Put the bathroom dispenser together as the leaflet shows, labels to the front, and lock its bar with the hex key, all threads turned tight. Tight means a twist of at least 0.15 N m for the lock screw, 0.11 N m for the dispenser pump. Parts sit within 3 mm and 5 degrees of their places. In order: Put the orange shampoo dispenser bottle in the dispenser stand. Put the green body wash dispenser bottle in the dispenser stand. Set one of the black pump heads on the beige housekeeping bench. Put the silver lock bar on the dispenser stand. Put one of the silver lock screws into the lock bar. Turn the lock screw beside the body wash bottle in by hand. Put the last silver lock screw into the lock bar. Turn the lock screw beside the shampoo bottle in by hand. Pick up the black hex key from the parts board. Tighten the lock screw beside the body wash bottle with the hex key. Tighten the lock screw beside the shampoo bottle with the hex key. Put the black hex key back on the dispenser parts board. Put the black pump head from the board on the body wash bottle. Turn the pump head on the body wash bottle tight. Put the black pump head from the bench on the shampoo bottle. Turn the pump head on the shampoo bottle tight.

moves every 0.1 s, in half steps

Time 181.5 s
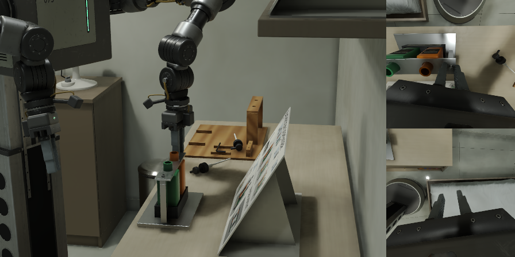C516 R419626582518596478504477403030e360536565 L484649679500600500537500593018e512538714

L500500500500422500500
L500500500500396500500
L500500500500380500500
L500500500500376500500
Re500500500 L499500502500376500500e506518508
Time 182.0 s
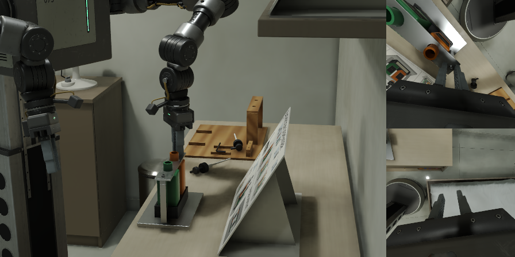C516 R419626582518596478504477403030e360536565 L484649679500600500451500587018e514543717

L499500502500376500500
L500500500500376500500
L500500500500374500500
L500500500501374498500
L499500502501374498500e504518508
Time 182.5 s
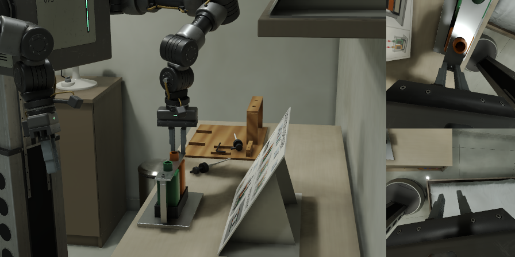C516 R419626582518596478504477403030e360536565 L484649679500600500400500496018e516548720

L500500500500374500500
L500500500498374499500
L500500500500376500500
L500500500500376500500e501518504
L500500500500374500500
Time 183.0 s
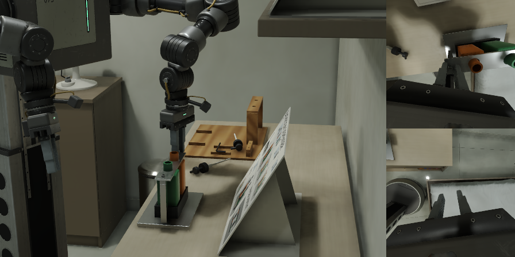C516 R419626582518596478504477403030e360536565 L484649679500600500458500409018e517554723

L500500500500374500500e498508499
L500500500500376500500e499496497
L500498500500378500500
L498500499500376500500e500504500
L499500502500374500500e499490496
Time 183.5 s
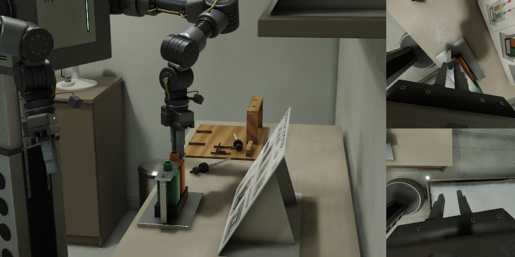C516 R419626582518596478504477403030e360536565 L484649679500600500562500421018e517555723

L502500501500376500500
L500498500500378500500
L499500502500396500500e499498497
L500500500500420500500e498484493
L500500500500452500500
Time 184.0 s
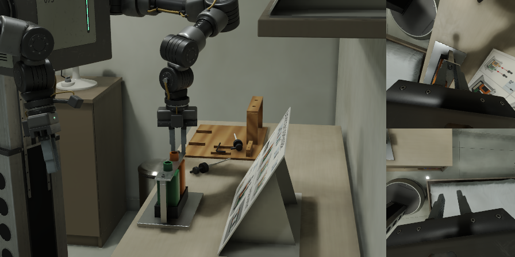C516 R419626582518596478504477403030e360536565 L484649679500600500600500505018e517553722

hold
hold
hold
L500500500500500500482
hold
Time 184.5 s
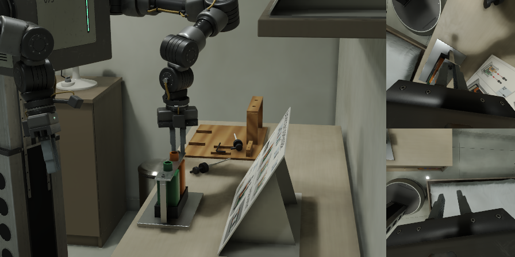C516 R419626582518596478504477403030e360536565 L484649679500600500599500514009e517553722

hold
hold
L500500500500508500500
L500500500500530500500
L500500500500558500500
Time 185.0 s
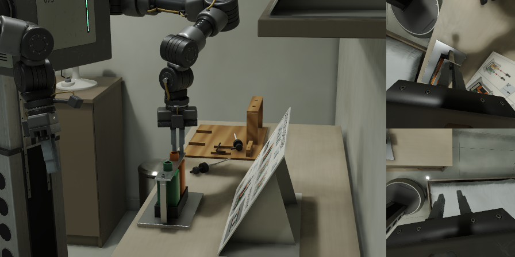C516 R419626582518596478504477403030e360536565 L484649679500600500600500500009e517553722

L500500500500586500500
L500500500500604500500e498478493
L500500500500614500500
L500500500500616500500
Re498500499 L500500500500614500500e495478490
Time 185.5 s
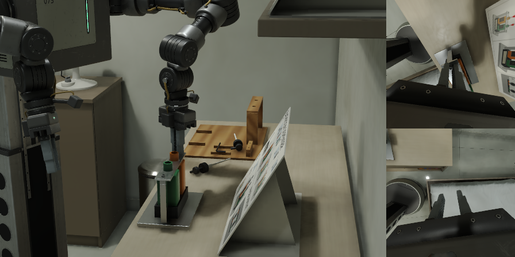C516 R418626582518596478504477403030e360537565 L484649679500600500560500420009e516549721

L500500500500616500500
L502500501500618500500
L502500501500616500500
L502500501501616498500e491476484
L502500501501616498500
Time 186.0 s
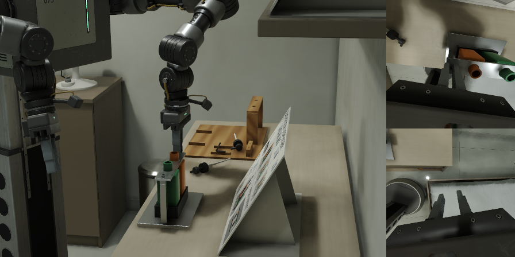C516 R419626582518596478504477403030e360537565 L484649679500600500463500407009e515544718

L501500498500616500500
L501500498500616500500e499492497
L501500498500616500500e500500500
L501500498500616500500
L501500498500614500500e499496497
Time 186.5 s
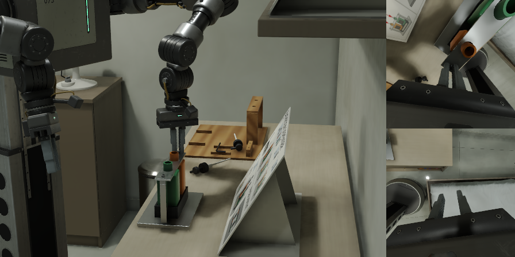C516 R419626582518596478504477403030e360537565 L484649679500600500402500482009e514541716

L501500498500614500500e503500503
L501500498500616500500
L501500498500616500500e501506503
L501500498500616500500
L500500500500614500500
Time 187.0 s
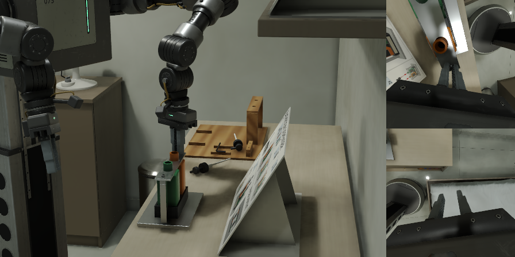C516 R419626582518596478504477403030e360537565 L484649679501600500433500574009e514542716

L500500500500616500500e500502500
L500500500500616500500
L500500500500614500500
L500500500500608500500
L500500500500588500500
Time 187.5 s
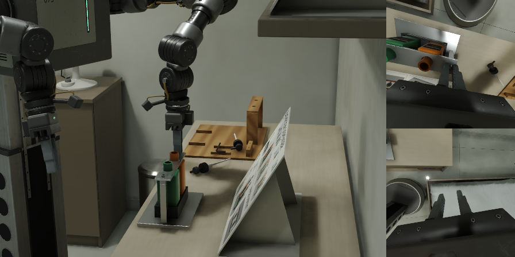C516 R419626582518596478504477403030e360536565 L484649679500600500524500597009e513540715

L500500500500560500500
L500500500500530500500
hold
hold
L500500500500500500517
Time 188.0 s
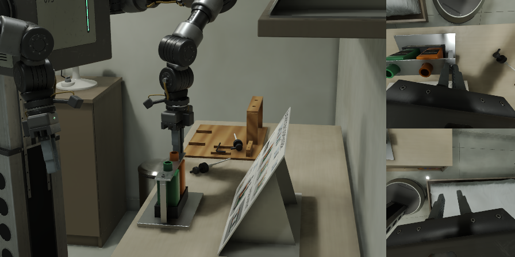C516 R419626582518596478504477403030e360536565 L484649679500600500542500591009e513539715

hold
hold
hold
hold
L501492503500498500500
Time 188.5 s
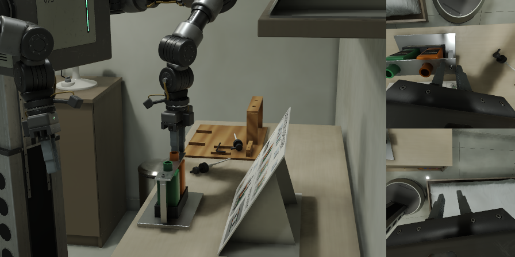C516 R419626582518596478504477403030e360536565 L484649679500600500542500591026e513539715

L503482503500494500500
L511466510498482499500
L519456517496468499500
L536456532495446496500
L546468544492428497500
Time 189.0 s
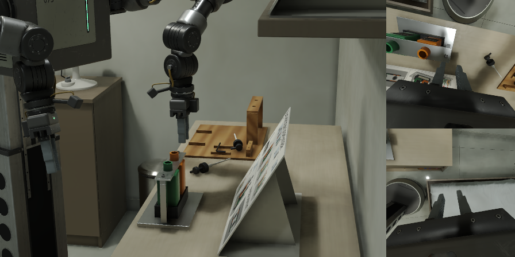C516 R418626582518596478504477403030e360536565 L489640684502600497514502599026e516533722

L553482555489412496500
L559494561485402495500e539522601
L558500565481398493500
L557504568479398495500
L552506569477398494500
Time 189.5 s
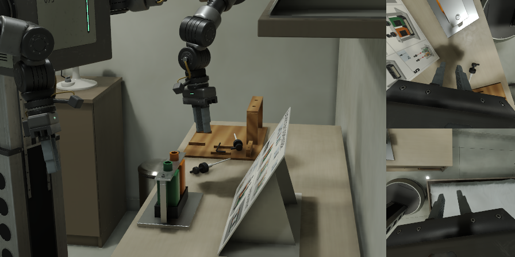C516 R419626582518596478504477403030e360536565 L504639699513598487434518573026e525536746

L548508570476398496500
L543510570473400497500e511534591
L542512574473398497500e504538592
L538516579474396502500e501534589
L535518582473396503500e496524583
